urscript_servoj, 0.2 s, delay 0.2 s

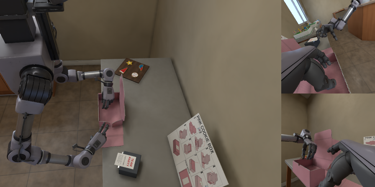R joints -32 14 83 -53 61 84, 257 -158 120, 19 83 -52, 78 20 60, 96, tips 13 -17 121, 26 104 125, 5 109 125, -11 40 66, -27 38 60. L joints -1 -1 91 -139 101 102, 310 49 110, -27 -8 -96, -5 100 -7, 42, tips 15 -18 124, 23 -75 125, 5 -75 125, -11 -40 67, -27 -38 60. Torso joints 579. Base. Camera 266 -819 1252, 22 61 -76, 97 -24 8
servoj([-0.5530, 0.2484, 1.4430, -0.9214, 1.0562, 1.4724]) # right
rq_move(0) # right
set_thumb([0.013, -0.017, 0.121]) # right
set_index([0.026, 0.104, 0.125]) # right
set_middle([0.005, 0.109, 0.125]) # right
set_ring([-0.011, 0.040, 0.066]) # right
set_little([-0.027, 0.038, 0.060]) # right
servoj([-0.0183, -0.0231, 1.5799, -2.4262, 1.7546, 1.7745]) # left
rq_move(144) # left
set_thumb([0.015, -0.018, 0.124]) # left
set_index([0.023, -0.075, 0.125]) # left
set_middle([0.005, -0.075, 0.125]) # left
set_ring([-0.011, -0.040, 0.067]) # left
set_little([-0.027, -0.038, 0.060]) # left
set_torso([0.579])
set_base([0.000, 0.000, 0.0000])

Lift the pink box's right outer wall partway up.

servoj([-0.5870, 0.2942, 1.4711, -0.9175, 1.0416, 1.2937]) # right
rq_move(40) # right
set_thumb([0.015, 0.000, 0.124]) # right
set_index([0.024, 0.092, 0.125]) # right
set_middle([0.005, 0.095, 0.125]) # right
set_ring([-0.011, 0.040, 0.067]) # right
servoj([-0.0220, -0.0178, 1.4231, -2.4340, 1.6331, 1.6684]) # left
set_little([-0.027, -0.038, 0.059]) # left
set_base([0.000, 0.000, -0.0002])
